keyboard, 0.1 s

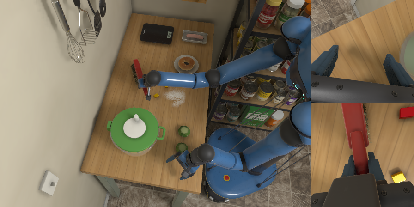R -62 1216 818, -29 88 38, 94 19 27, 26. L 112 1205 330, -50 87 -6, -63 -31 71, 94. Camera 1275, 1 87 50, 100 -1 0

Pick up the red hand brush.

R> d15 r3 w9 i1 q6 l1 x10
